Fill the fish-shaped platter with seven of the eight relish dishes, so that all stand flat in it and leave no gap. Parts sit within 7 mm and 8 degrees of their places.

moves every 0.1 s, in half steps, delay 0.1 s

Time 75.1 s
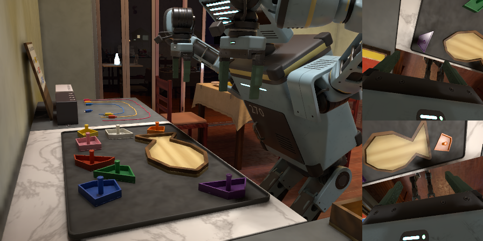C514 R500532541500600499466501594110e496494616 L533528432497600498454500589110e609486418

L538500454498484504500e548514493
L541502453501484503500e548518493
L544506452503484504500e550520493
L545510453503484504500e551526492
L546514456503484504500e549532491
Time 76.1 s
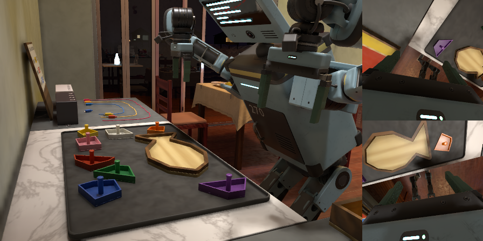C514 R500532541500600499466501594110e496494616 L556535409490599504431490571110e634501413

L522542486510494503500e521554488
L515546492511496501500e513556486
L507544499511498501500e504554487
L500544504511500501500e500556487
L494546513511504501500e491554487
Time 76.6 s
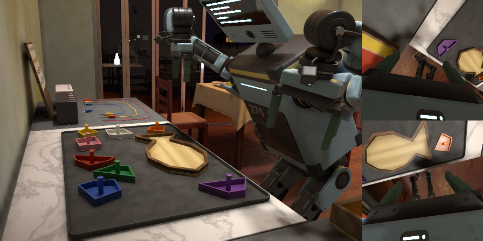C514 R500532541500600499466501594110e496494616 L560546407487598513428482567110e639516410

L487542518509506500500e486552487
L480540522507508499500e476548486
L474536525506510501500e471544486
L471532528504512500500e466544488
Re502498501 L467526531503514499500e459536489
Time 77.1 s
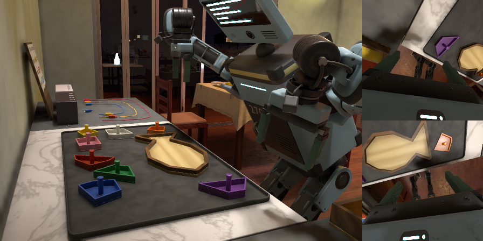C514 R500532541500600499466501594110e496494616 L555557412488597522433476570110e635529406

L465520534500516500500e456526490
L461516539498518499500e448522488
L462514537496516498500e449514491
L465510534496516498500e454508493
L468504533494516499500e453504495
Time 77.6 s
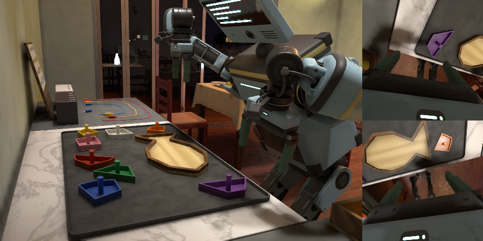C514 R500532541500600499466501594110e496494616 L546562421493597522443478579110e623536404

L469502532492516498500e455498496
L472500531492514498500e454494498
L473498527490514497500e456492499
L477496524489512499500e460490500
L480494522489512499500e466486501
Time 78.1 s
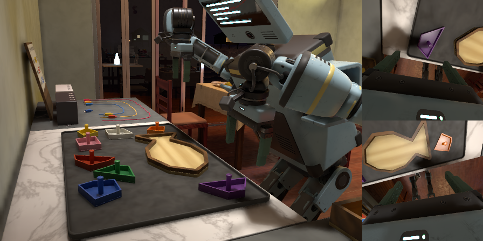C514 R500532541500600499466501594110e496494616 L538562429497599515455485588110e610536403

L482494518489510499500e468482502
L483494516489510499500e472482502
L487494514489508499500e474484503
L489494513492506498500e479482503
L491494509494506499500e483484503
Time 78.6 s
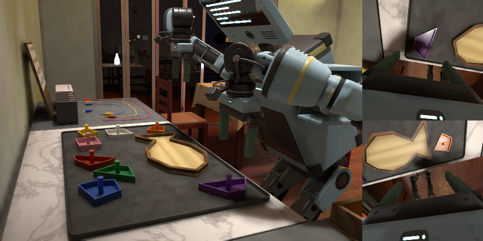C514 R500532541500600499466501594110e496494616 L534561434499600505463495593110e602531403

L492494507494506499500e486488502
L495496506494504499500e488490501
L496498505496502500500
hold
L500500500
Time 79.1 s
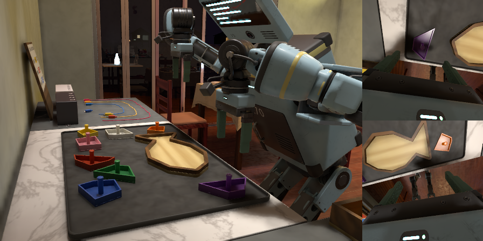C514 R500532541500600499466501594110e496494616 L532560435500600500466500594110e598528404

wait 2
L500500500500500500460
L500500500500500500460
L500500500500500500460
L500500500500500500460
L500500500500500500461
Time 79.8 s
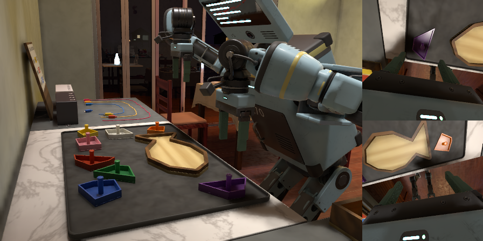C514 R500532541500600499466501594110e496494616 L532560435500600500466500594077e598528404

hold
hold
hold
L500504500
L498518499
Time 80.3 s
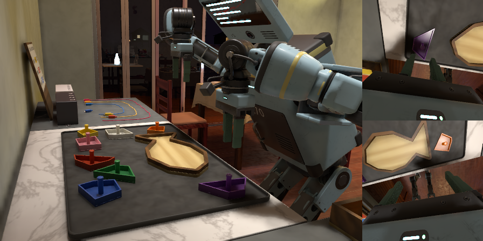C514 R500532541500600499466501594110e496494616 L532560435500600500466500594038e598528404

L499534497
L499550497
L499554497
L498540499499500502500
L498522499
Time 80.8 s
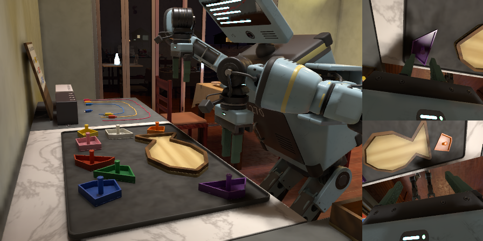C514 R500532541500600499466501594110e496494616 L532570435500600500466500594038e600532403

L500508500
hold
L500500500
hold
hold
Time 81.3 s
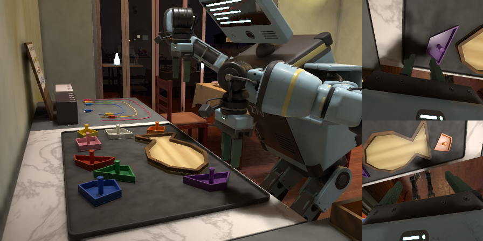C514 R500532541500600499466501594110e496494616 L532572435499600500466500594038e601533403

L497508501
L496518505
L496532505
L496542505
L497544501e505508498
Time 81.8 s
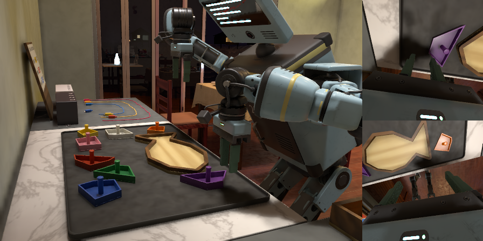C514 R500532541500600499466501594110e496494616 L531577435499600500466500594038e600534403

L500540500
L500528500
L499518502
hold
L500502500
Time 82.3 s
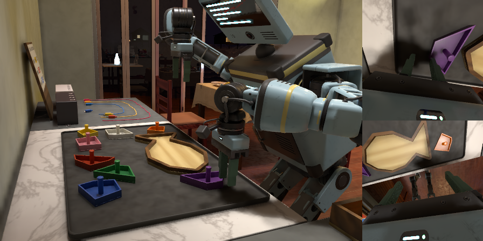C514 R500532541500600499466501594110e496494616 L531585436499600500466500594038e600536403

hold
hold
L496488505499500502500
L488472510497500505500
L474448525496500513500
L459436538493500519500
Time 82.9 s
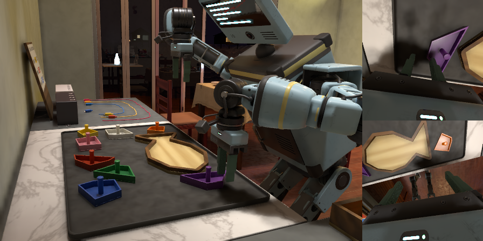C514 R500532541500600499466501594110e496494616 L529581437496600498466500594038e599535403

L451460545492502521500
L454492544494500522500
L467512531497500516500
L483514516498500508500
L492510507
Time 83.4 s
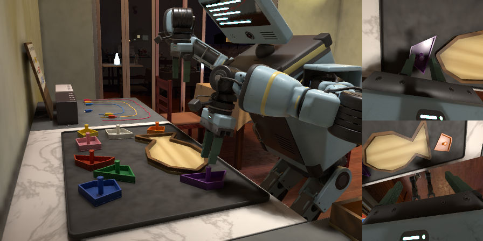C514 R500532541500600499466501594110e496494616 L518575447480598493466500594038e590534405

L497504501499500502500
hold
hold
L499512497
L498524495e504500500
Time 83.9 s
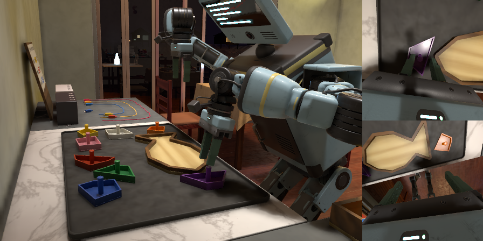C514 R500532541500600499466501594110e496494616 L518576447479597493466500594038e590535405

L498536495
L498540495500500500500
L501536498
L500520500
L499508502
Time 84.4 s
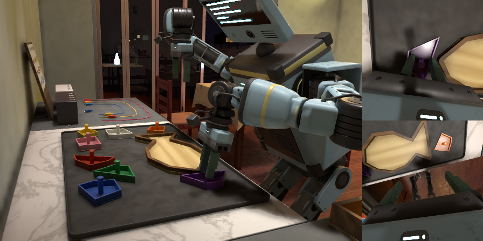C514 R500532541500600499466501594110e496494616 L517585446479598493466500594038e591537405

L500504500
hold
hold
L500500500501500498462
hold
hold
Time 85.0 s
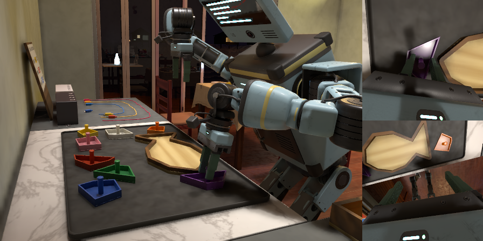C514 R500532541500600499466501594110e496494616 L517586446480598493466500594030e591537405

L500500500
hold
hold
R496502500500500500460 L500494500
R488504501499502502460 L499480502
R470514503498504504460 L494458513
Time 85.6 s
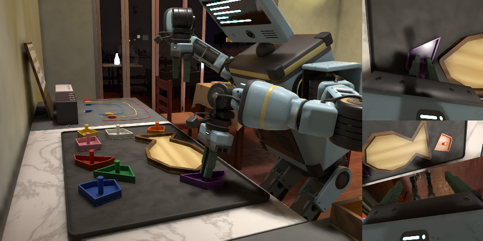C514 R499532541500600499466501594102e496494616 L517586446480598493466500594015e591537405

R442528505497506505460 L487434531
R415540505497508510465 L474434558497498501500
R394548506497510512500 L459456587e406476536
R386552506496512513500 L452482606e393482550
R382552509496514513500 L449494613e392486561
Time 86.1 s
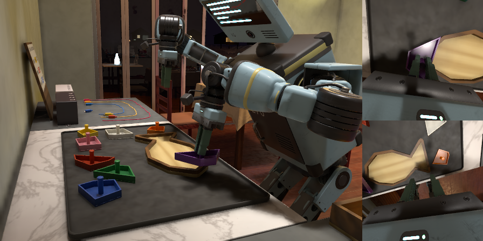C514 R482540542494600497472501596038e493500618 L512573458480598492466500594015e578532410

R383552507496512513500 L448498615502498501500
R383552507497512514500e488528492 L450498616
R383554507497512516500e487528485 L450500616500498500500
R385552508497512516500e487528480 L450500616
R385552508497512514500 L450500616501498503500
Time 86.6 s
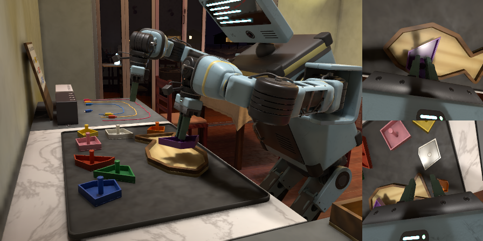C514 R451554544481598496483501599038e490508617 L498572489480598492464501593015e550530429

R384552505497512514500 L450498616501498503500
R384552505497512514500 L448498615
R383552507498512517500 L448498615e451490614
R392548507499512515500 L452504608502498501500e461492610
R404542504498510513500 L457510597e472498602
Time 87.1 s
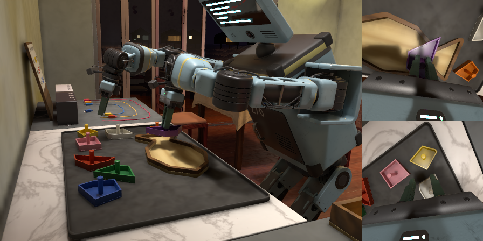C514 R420568546469595497494501600038e486518606 L485572520480598491463501593015e533528458

R428532502499508511500 L467514571e484502577
R457518501 L480514541e491508545
R480506499500502504500 L492512516e496508518
R495504497 L498506504
hold
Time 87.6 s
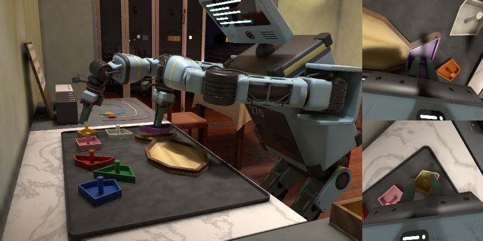C514 R404577547463593499500501600038e486526593 L477577537480598492462500592015e528530476

hold
hold
R502506501 L498504499
R506510501499500502500 L498510499
R505520503 L500518500
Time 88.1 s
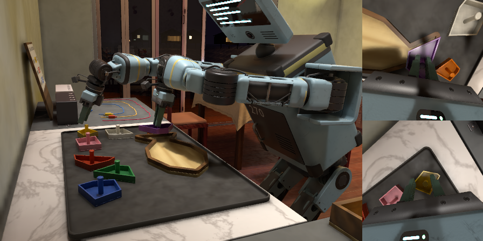C514 R403576547462593499500501600038e486526594 L477576537480598492462500592015e528529476

R504524502 L500522500
R503528499 L500524500
R500524500 L500524500
R499518502 L499518502
R499512502 L498514504
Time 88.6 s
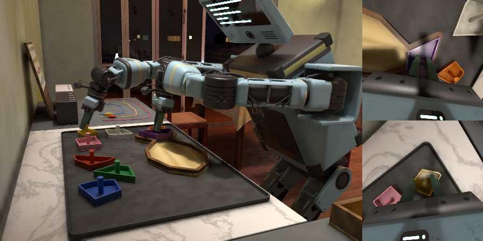C514 R404582547461592498500502600038e486528596 L477582536480598492462500592015e528533475

hold
hold
hold
R499500502500500500462 L500500504502500501523
hold
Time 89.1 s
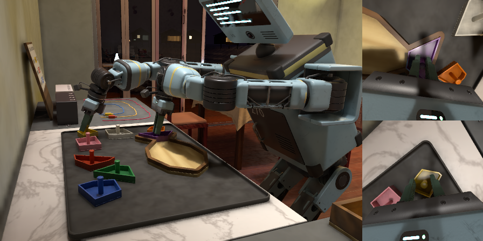C514 R404583547461592499500502600038e486529596 L477584536480598491462500592016e528534476

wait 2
L500502500
hold
R501498498 L500498500
R501488498 L500488500
R500470500 L499472497
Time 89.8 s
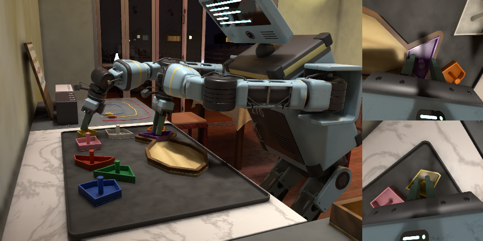C514 R404583547461592499501502600014e486529596 L477583537479598492462499592038e528534475

R502444501 L500450491
R502430501 L495438478e503460488
R500444500 L488452447499500502500
R502470496 L478476413498500504500
R512492488500494500500 L470496385498500504500
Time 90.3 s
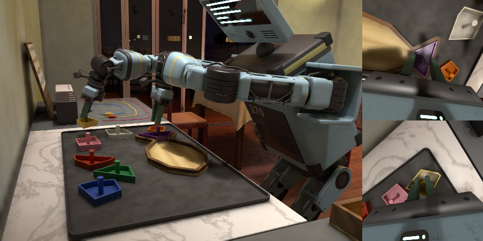C514 R404570548461592498500502600014e486523596 L476572531479597492462499592038e529527472

R528496476500488500500 L466498370497500505500
R558500455500478500500 L466498365497500505500e531502415
R585500432500468500500 L466498365497500505500e533496423
R602500419500460500500 L467500363497500505500
R608500413501456498500 L467500363497500505500
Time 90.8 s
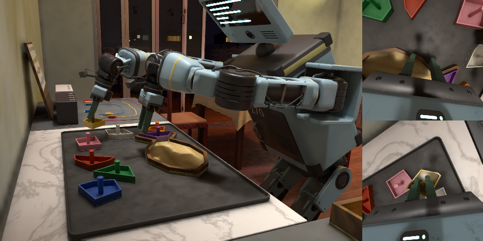C514 R416570538462592493485501599014e486520601 L467571497474596490462499592038e536528450

R611502410501454498500e504484493 L466502365497500505500
R614500409500454500500e503484484 L464498364496500507500e529504454
R615500412500454500500 L465496362496500507500e525496463
R614498409501454498500 L466496365497498505500
R613502411501456498500 L467502368497498505500
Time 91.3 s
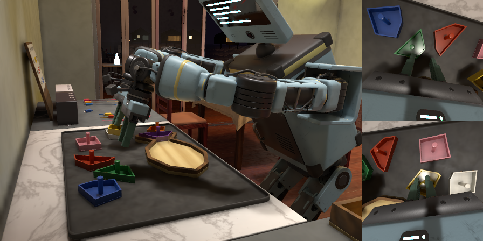C514 R446570514467592478446501584014e487517599 L458570460469594488462500593038e544529436

R613502411500456500500 L466508370497500505500
R615500412500456500500 L471516388497500505500
R614502413501456498500 L478524413497500505500
R601508422501460498500 L486522451
R584516434498466499500 L493514479
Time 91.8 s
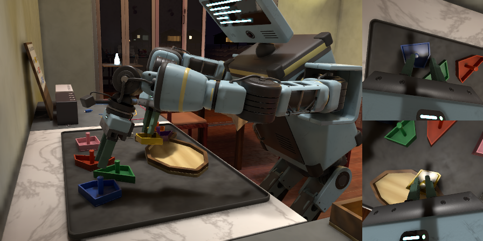C514 R476570491479592468417500556014e489517585 L450574429465593486461500592038e546531434

R556516458498478499500
R530512479500488500500
R510506494
hold
hold
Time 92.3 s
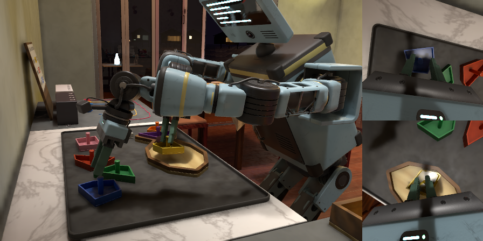C514 R489574480485592465408500539014e491520576 L449575426465592485462500592038e545532435

R500500500
L500502500
R500506496499500502500 L503506499
R501512494501502503500 L504512497
R501518494501502503500 L504522497
R499522497e501504494 L501530498
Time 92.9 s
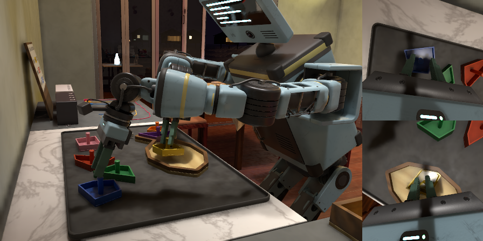C514 R489575480484592465408499540014e492520575 L450577426465592485462500592038e546533434

R496526498e501506498 L500532500
R496524498 L500530500e501508498
R496516498 L501522498
R498508499 L500510500
hold
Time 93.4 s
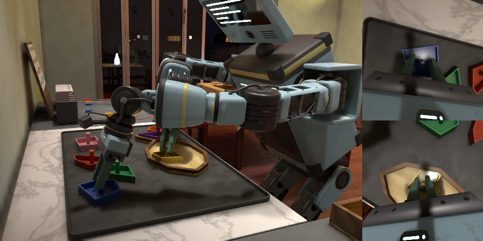C514 R489581479484592465408499540014e492522574 L450584426465592485462500592038e546536434

R498506499 L500502500
hold
R500506500
R500506500501500503523 L498500499500500500462
hold
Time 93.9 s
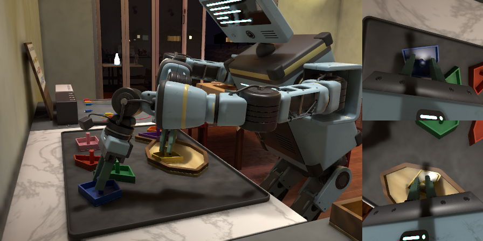C514 R489581479484592465408500540014e492522574 L450585426465592485462500592038e546536434

L500500500
hold
hold
hold
hold
